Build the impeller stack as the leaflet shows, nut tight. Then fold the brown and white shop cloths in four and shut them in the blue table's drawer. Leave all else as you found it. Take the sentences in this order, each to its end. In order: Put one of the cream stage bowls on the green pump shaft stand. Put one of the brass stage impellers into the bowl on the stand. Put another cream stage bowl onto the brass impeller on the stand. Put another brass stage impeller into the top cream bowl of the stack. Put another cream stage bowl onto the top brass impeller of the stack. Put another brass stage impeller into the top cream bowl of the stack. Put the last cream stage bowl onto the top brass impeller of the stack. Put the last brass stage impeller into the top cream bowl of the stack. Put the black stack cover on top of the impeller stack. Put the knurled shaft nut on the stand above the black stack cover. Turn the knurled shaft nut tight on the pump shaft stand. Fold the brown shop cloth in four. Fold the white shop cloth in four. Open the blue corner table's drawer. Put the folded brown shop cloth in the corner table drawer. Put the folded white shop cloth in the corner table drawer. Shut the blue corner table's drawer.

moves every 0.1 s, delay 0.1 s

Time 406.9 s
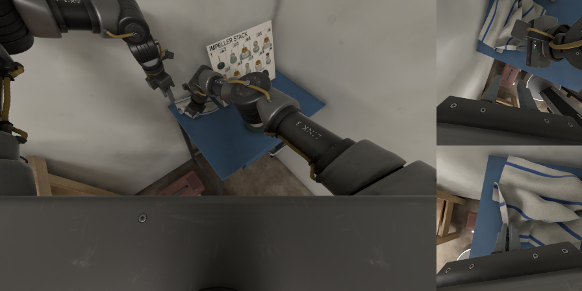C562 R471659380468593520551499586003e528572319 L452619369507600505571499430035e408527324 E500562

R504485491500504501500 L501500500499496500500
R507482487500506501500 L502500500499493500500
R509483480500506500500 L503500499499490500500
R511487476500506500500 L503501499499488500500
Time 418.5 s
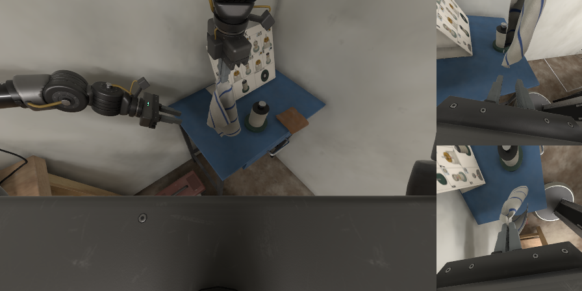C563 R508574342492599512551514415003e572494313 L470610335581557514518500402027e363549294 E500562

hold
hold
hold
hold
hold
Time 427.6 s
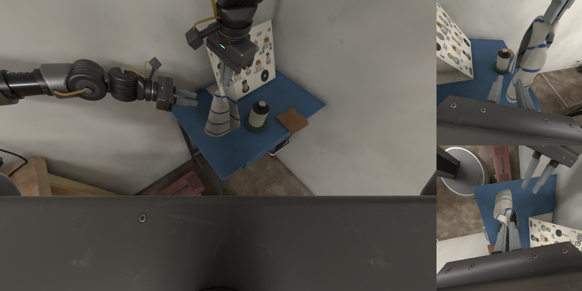C562 R510575338492599512436486575003e566479299 L486599346589543516517500402027e372550304 E500562

hold
hold
hold
hold
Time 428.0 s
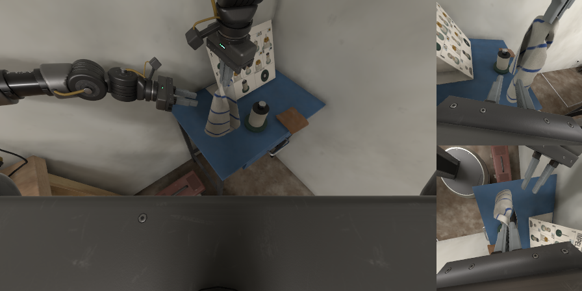C563 R510575338492599512436486575003e566479299 L486599346589543516517500402027e372550304 E500562

hold
L501500500500500500503
L502501500500501500500
L505503500500503500500
L509505501500507500500
L512508502500510500500
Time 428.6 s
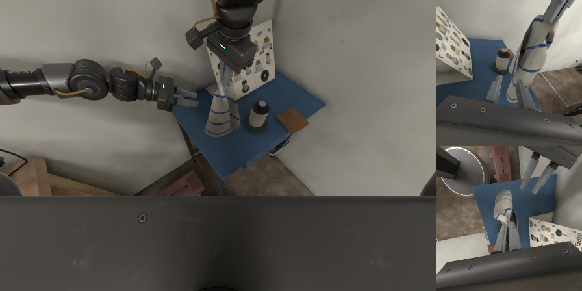C562 R510574338492599512436486575003e566479300 L486599346589543514516500401030e372550305 E500562

L516510502500513500500
L518512502500513500500
L519512502500511500500
L518510501500508500500
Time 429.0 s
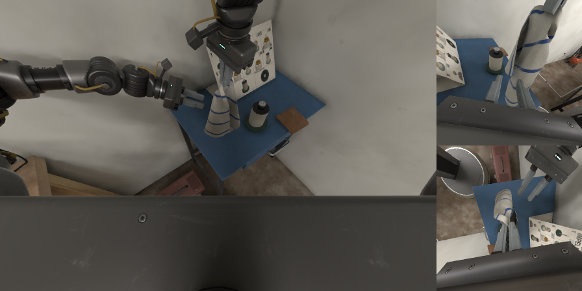C563 R510575338492599512436486575003e566479299 L492603347591542500500500400030e380552311 E500562

L517508500500505500500
L515507499e514503510
L513506498e511502508
L511505498
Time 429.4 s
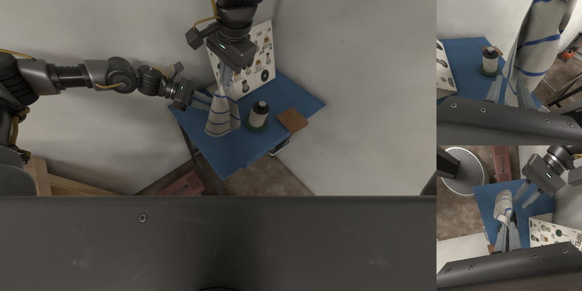C563 R510574338492599512436486575003e566479299 L499607347590542492492499400030e387554316 E500562

R500499500 L508503499
L505502500
hold
hold
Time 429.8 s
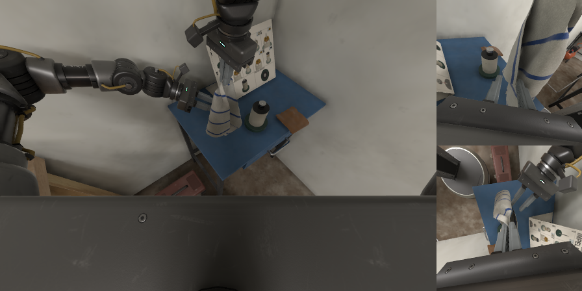C563 R510574338492599512436486575003e566478299 L502608347590542492492499400030e390554318 E500562

hold
hold
hold
hold
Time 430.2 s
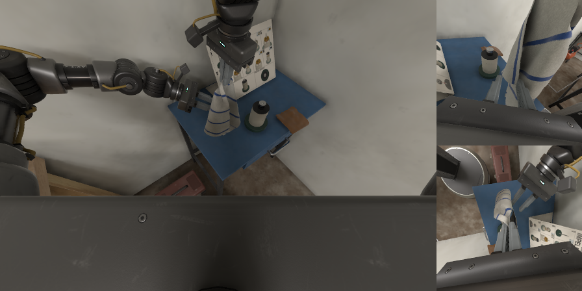C563 R510574338492599512436486575003e566478299 L503608347590542492492500400030e390554318 E500562

hold
hold
hold
hold
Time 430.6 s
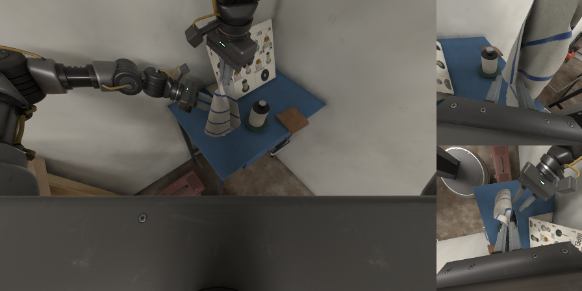C563 R510574338492599512436486575003e566478299 L503608347590542492492499400030e390554318 E500562

hold
hold
hold
hold
L501500499500499500500
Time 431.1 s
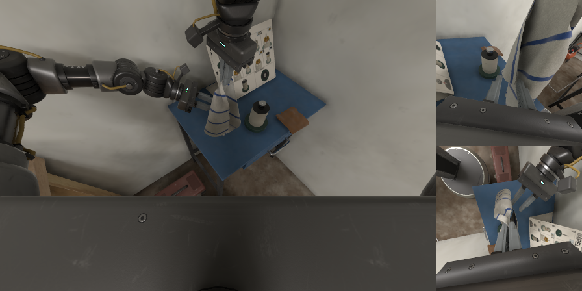C563 R510574338492599512436486575003e566478299 L503608347590542492492499400030e390554318 E500562

L503501499500498500500
L506503499500496500500
L508504499500494500500
L509504499500493500500
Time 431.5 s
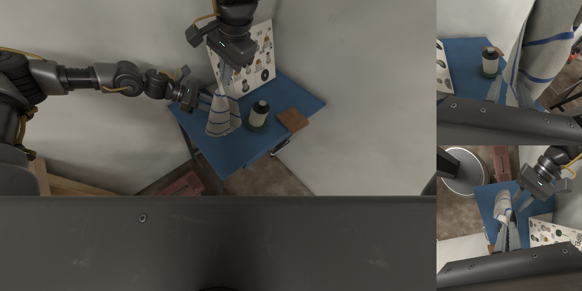C562 R510574338492599512436486575003e566478299 L504609346590542496496499400030e390555318 E500562

L508504500500493500500
L507503500500494500500
L505502500500496500500
hold
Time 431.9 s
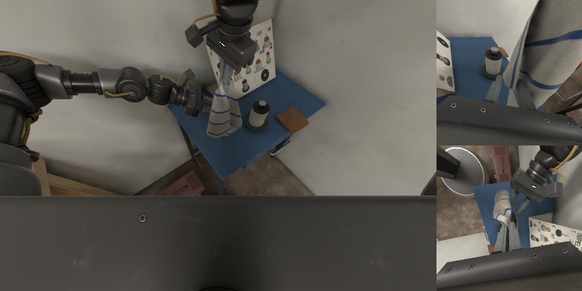C562 R510574338492599512436486575003e566478299 L507610346590543504505499400030e391557318 E500562

hold
hold
hold
hold
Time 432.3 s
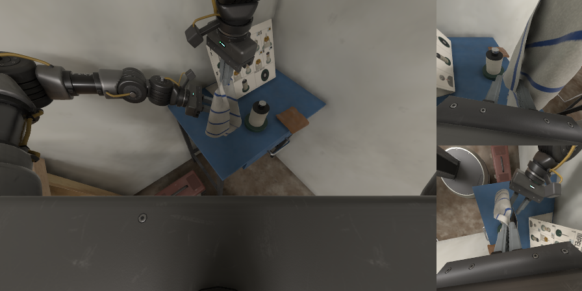C563 R510574338492599512436486575003e566478299 L508610346590543504505499400030e391558318 E500562

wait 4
L502501500500499500469
L503502500
L503502500
hold
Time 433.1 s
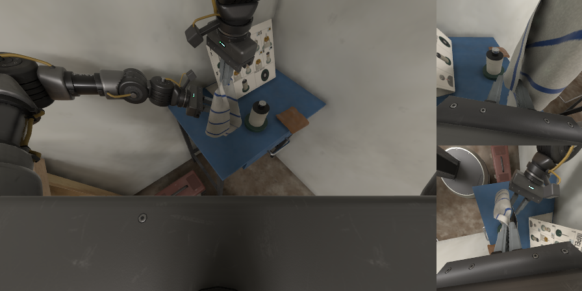C562 R510574338492599512436486575003e566478299 L508611346590543505506499400019e391558318 E500562

hold
hold
hold
hold
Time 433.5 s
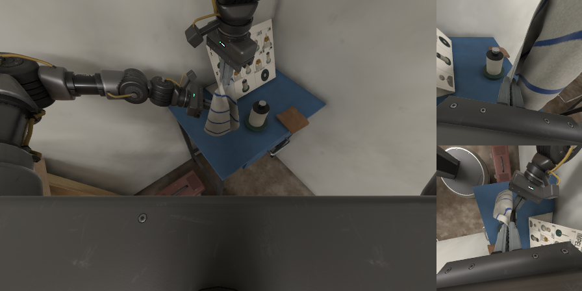C562 R510574338492599512436486575003e566478299 L508611347590543505506499400002e391558319 E500562

hold
hold
hold
hold
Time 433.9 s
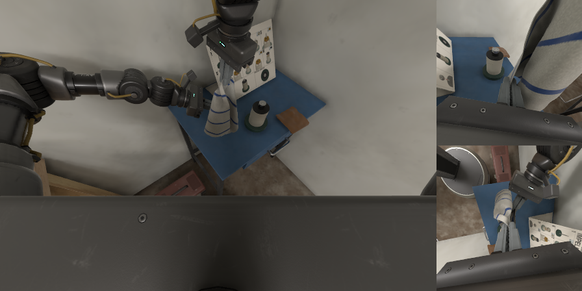C563 R510574338492599512436486575003e566478299 L508611347590543505506499400002e391558319 E500562

hold
hold
hold
hold
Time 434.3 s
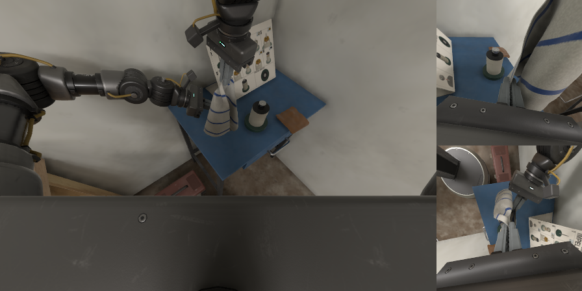C563 R510574338492599512436486575003e566478299 L508611347590543505506499400002e391558319 E500562

hold
hold
hold
hold
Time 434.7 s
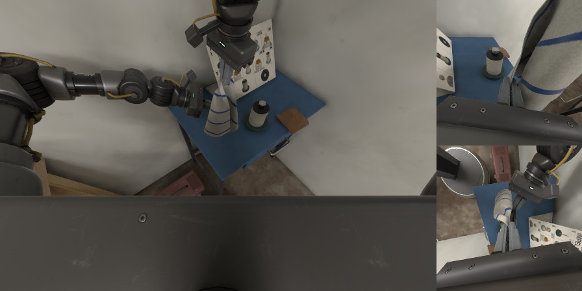C563 R510574338492599512436486575003e566478299 L508611347590543505506499400002e391558319 E500562

hold
hold
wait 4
L499499501500501501500
L497498503500503502500
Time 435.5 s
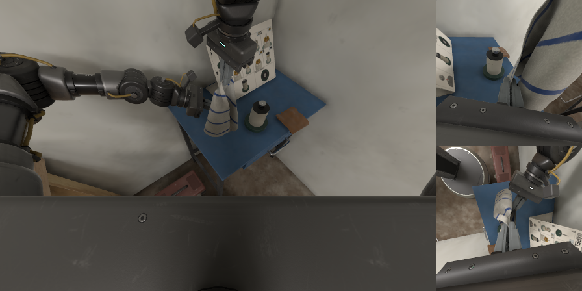C563 R510574338492599512436486575003e566478299 L508611347590543505506499400002e391558319 E500562

L494496506500505504500
L492495509500507506500
L490493512501509509500
L489492513501510511500
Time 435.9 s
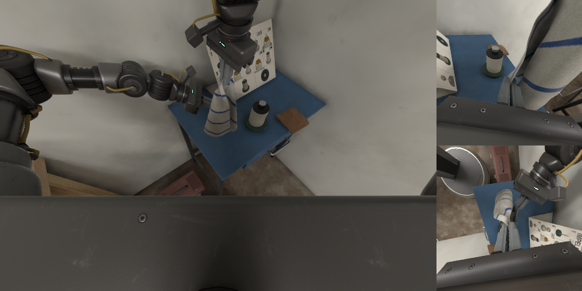C562 R510574338492599512436486575003e566478299 L506610349588547500500500400002e392554320 E500562

L489491515501511511500
L489490514501512511500
L490490513501511510500
L491491512501510509500
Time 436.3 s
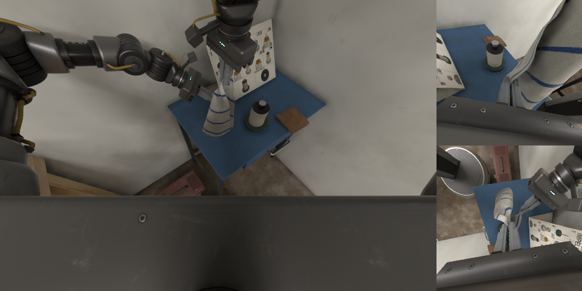C562 R510574338492599512436486575003e566478299 L502606354580559488485500401002e399543323 E500562

L494495508501507506500
L497496505501504504500
L498498502501502502500
hold
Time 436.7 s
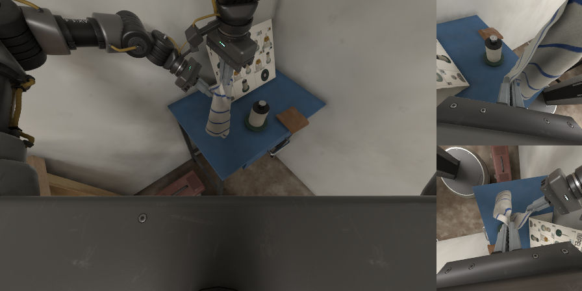C563 R510574338492599512436486575003e566478299 L499603358572566481475500403002e405536324 E500562

hold
hold
R500500500500500500508
hold
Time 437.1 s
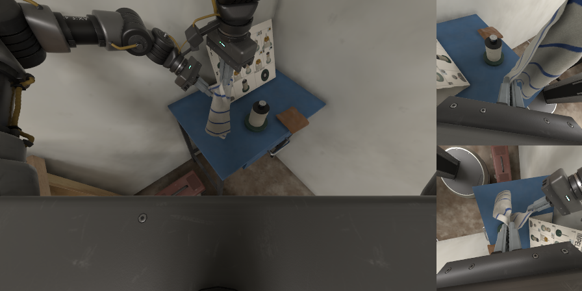C563 R510574338492599512436486575003e566478299 L499603358572567481475500403002e406535325 E500562

hold
hold
hold
hold
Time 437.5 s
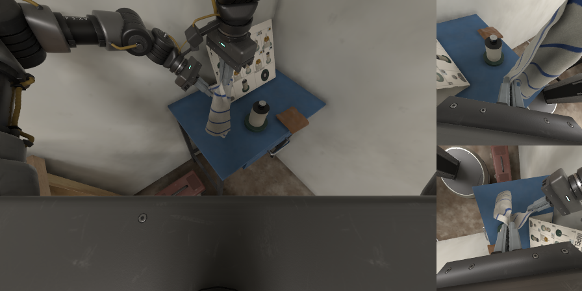C563 R510574338492599512436486575003e566478299 L499603358572567481475500403002e405535325 E500562

L500501501
L499503502
L499504502
L499504502
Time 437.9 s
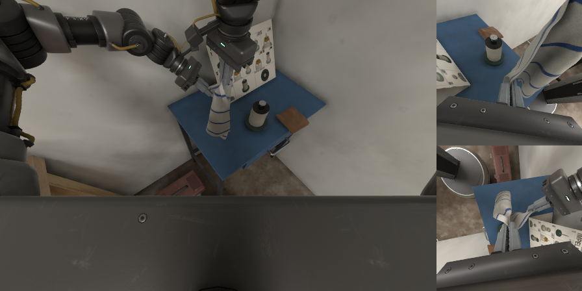C562 R510574338492599512436486575003e566479299 L499604359572567481475500403002e406535325 E500562

L499503502
L499503502
L499503502
L499504502
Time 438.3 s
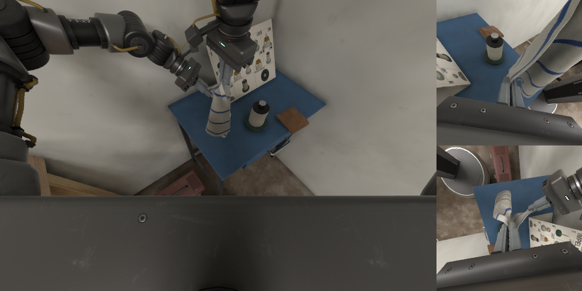C563 R510574338492599512436486575003e566478299 L498605360572567481475500403002e406536325 E500562

L499504503
L499503502
L498503502
L498503502
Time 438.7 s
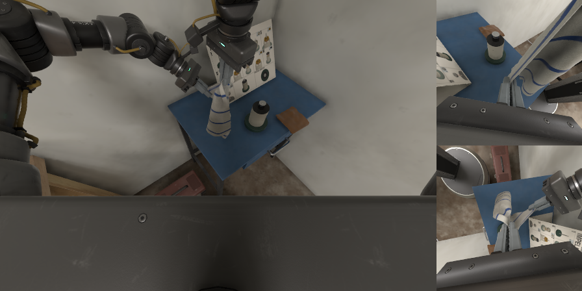C563 R510574338492599512436486575003e566479299 L498607361572567481475500403002e407537325 E500562

L498504503
L499504503
L499504503
L499504502
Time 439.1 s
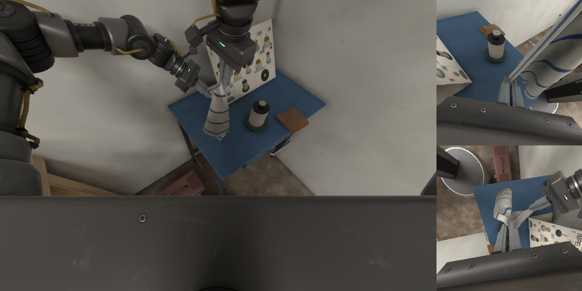C563 R510574338492599512436486575003e566479299 L497608362572567481475500403002e407538326 E500562

L498504502
L498504502
L499504502
L499503502
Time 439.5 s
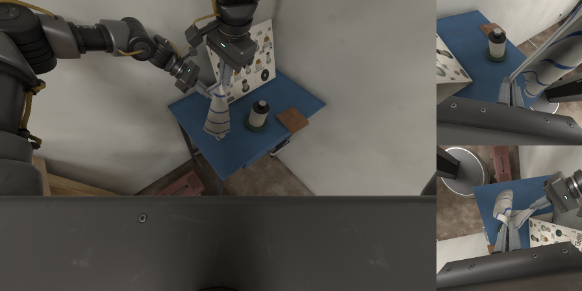C563 R510574338492599512436486575003e566479299 L496610363572567481475500403002e407539326 E500562

L499503502
L499504503
L498504503
L498504503
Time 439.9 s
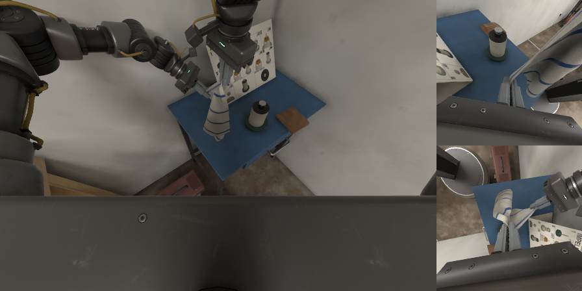C563 R510574338492599512436486575003e566479299 L496611364572567481474500403002e408540326 E500562

L498504503
L498505503
hold
hold
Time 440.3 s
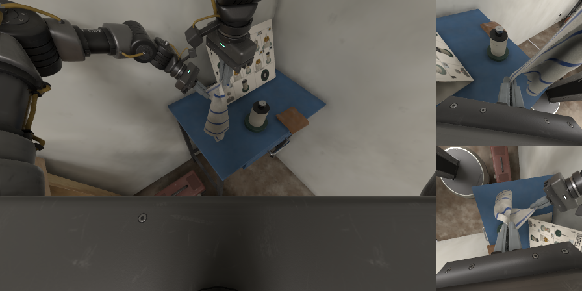C563 R509574338492599512436486575003e566479299 L496612365572566481474500403002e408541326 E500562

hold
hold
hold
hold
